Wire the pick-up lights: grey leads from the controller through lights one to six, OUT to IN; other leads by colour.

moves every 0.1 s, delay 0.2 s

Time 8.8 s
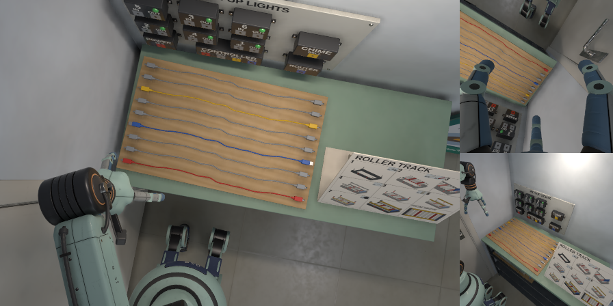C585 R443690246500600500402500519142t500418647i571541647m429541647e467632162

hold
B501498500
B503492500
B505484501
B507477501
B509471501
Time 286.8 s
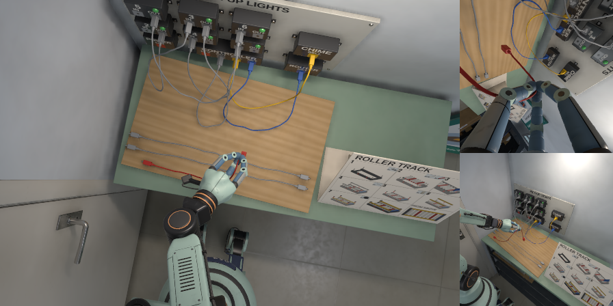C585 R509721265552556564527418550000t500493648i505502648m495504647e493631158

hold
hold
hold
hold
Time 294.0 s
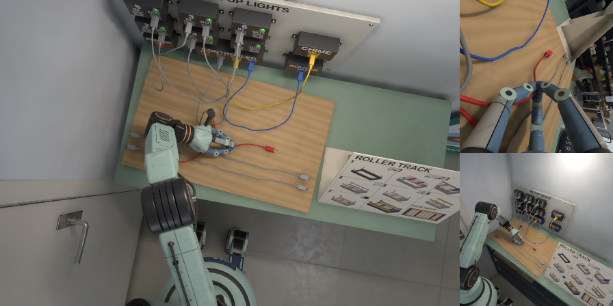C585 R505778280585550484508457410000t500493648i506502648m495504647e470679238

Rt500486500i513510501m485508502
Rt500494500i507504501m493504501
Rt500499500m498501500
R501499500i500499500
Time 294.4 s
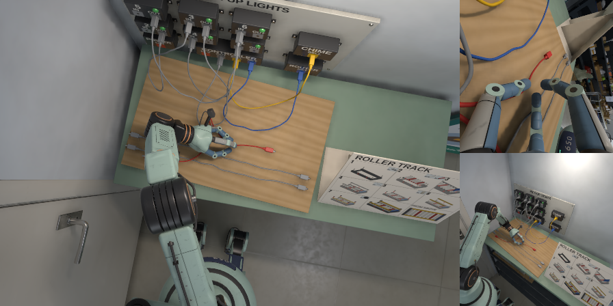C585 R505778280585550484508457410023t500479646i516510646m483510646e470679238

R504496499t500502500
R508492499500501501500
R514488499500503501500i499500500
R520487499500504501500
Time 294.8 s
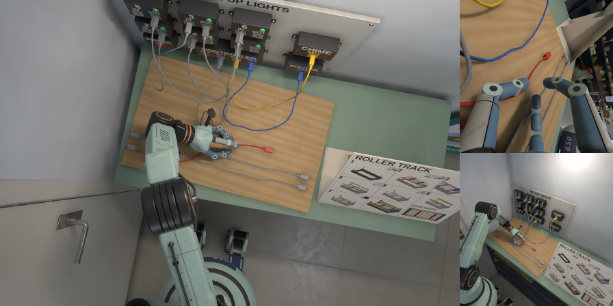C585 R506778279585550484508457410027t500478646i519511646m481511646e471678238

R529491502501505502500
R536496504501505502500
R536501503500505501500
R532505501500504501500
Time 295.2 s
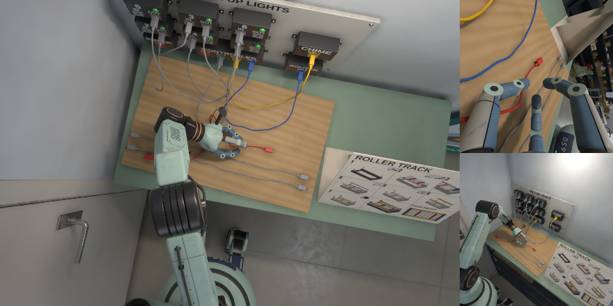C585 R515773279583552479504457410026t500479646i518511646m481511646e477674237

R525507498500503501500
R519506497501502501500
R510504498501501501500
hold
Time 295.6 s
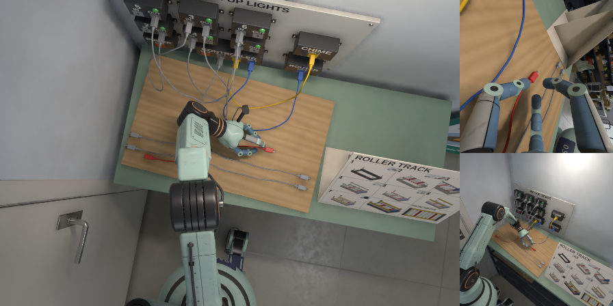C585 R529775280580554474499457410026t500479646i518511646m481511646e485676238

R500500500
hold
hold
hold
R506504496500498500500
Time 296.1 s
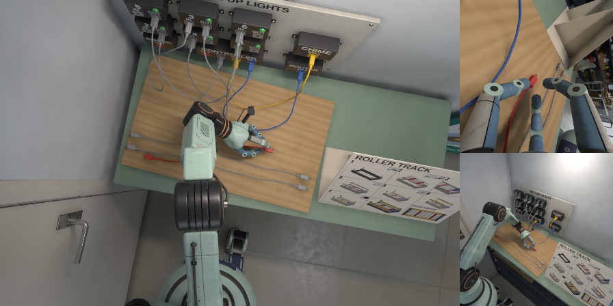C585 R531776279579555474499458409026t500479646i518511646m481511646e486676238

R512509491500496499500
R513511491500496499500
R510511494500497500500
R507510496500498500500
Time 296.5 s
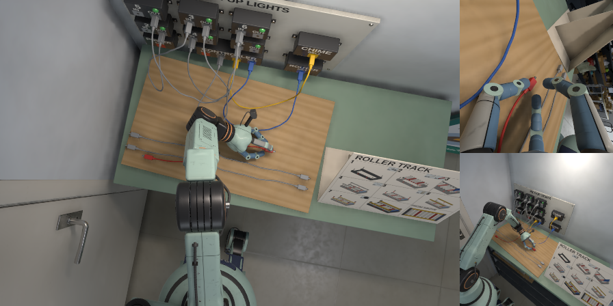C585 R535778277581554476502458409026t500479646i518511646m481511646e487675238

R504508498
R501504500
R500502500t500500501
Rt500502500i496498499m503497499
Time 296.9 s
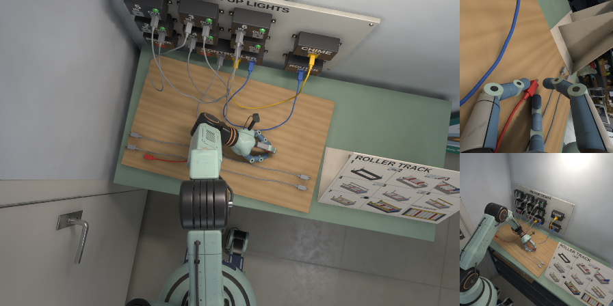C585 R537782276581554478504458409026t500479646i518511646m482511646e489676239

Rt500506498i490494496m508494496
Rt500509496i487492494m512492494
Rt500497501i503502501m497501501
Rt500494502m494503503
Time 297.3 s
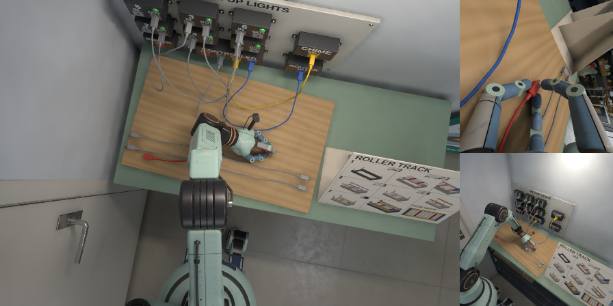C585 R537782276581554479504458409019t500482646i515509645m484509645e489677239

Rt500493503m492502504
Rt500493503
Rm495501502
Rt500494502
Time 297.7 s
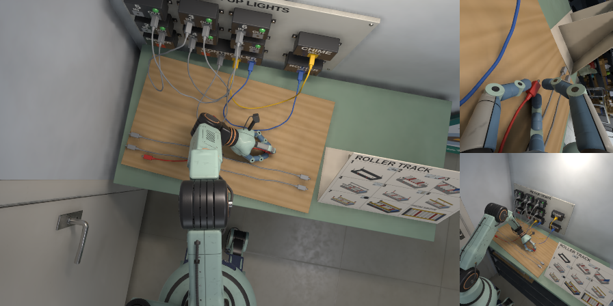C585 R537782275581554478504458409021t500482645i516510646m484510646e489677239

Rt500494502
Rt500493502m495501501
hold
hold
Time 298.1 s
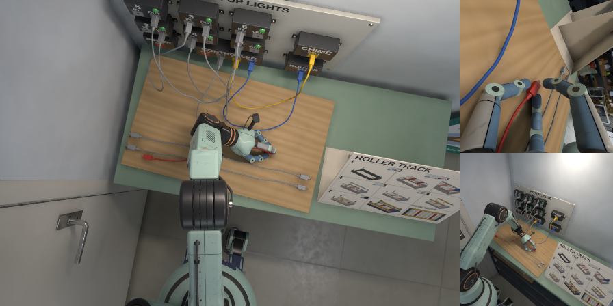C585 R537782275581554478504458409024t500481646i518511646m483510646e489676239

Rt500493502m495501501
hold
Rm495501502
Rm495501502
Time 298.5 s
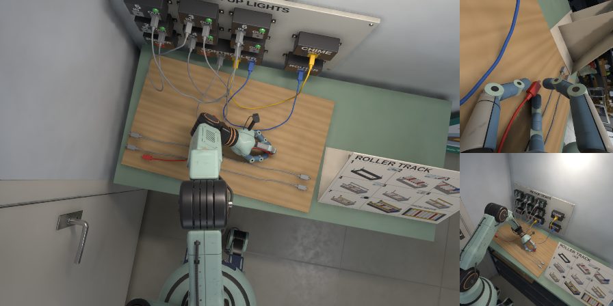C585 R537782275581554478504458409025t500480646i518511646m482511646e489676239

hold
Rt500493503
hold
Rm494501502
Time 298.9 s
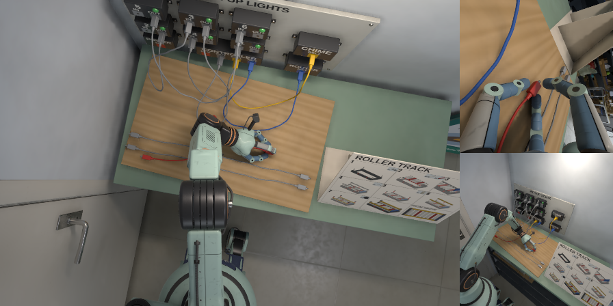C585 R537782276581554478504458409025t500479646i518511646m482511646e489676239

hold
hold
hold
hold
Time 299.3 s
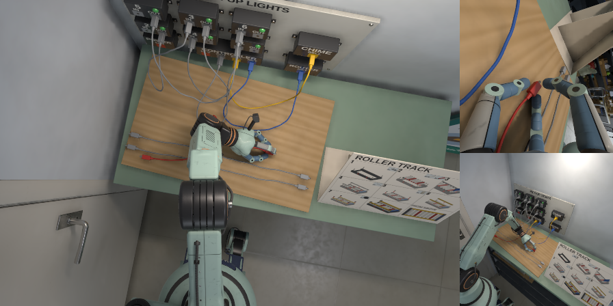C585 R537782276581554479504458409025t500479647i518511646m482511647e489676239

Rt500493502
Rm495500501
hold
hold
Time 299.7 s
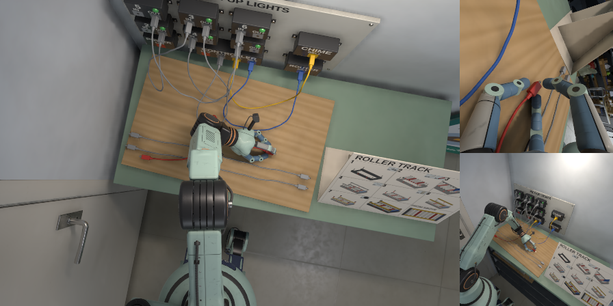C585 R537782276581554479504458409026t500479647i518511646m482511647e489676239

hold
hold
hold
hold
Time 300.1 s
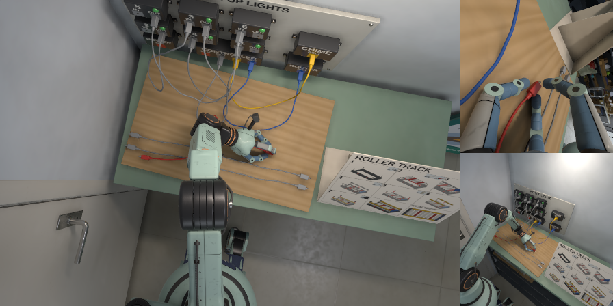C585 R537782276581554479504458409026t500479647i518511646m482511647e489676239

hold
hold
hold
Rt500494501
hold
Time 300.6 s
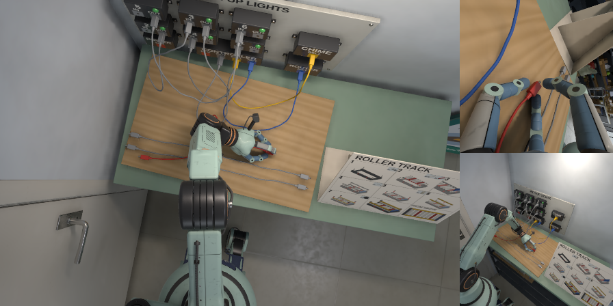C585 R537782276581554479504458409026t500479647i518511646m482511647e489676239

hold
Rt500495502
hold
hold
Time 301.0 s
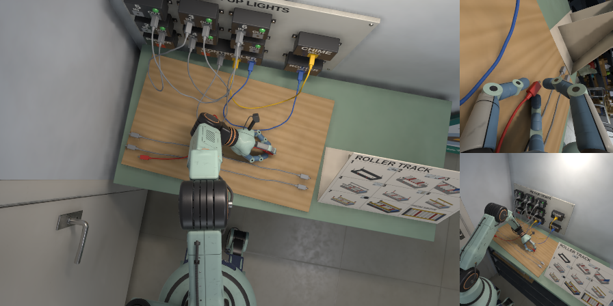C585 R537782276581554479504458409026t500478646i518511646m482510646e489676239

hold
Rt500496502
hold
hold
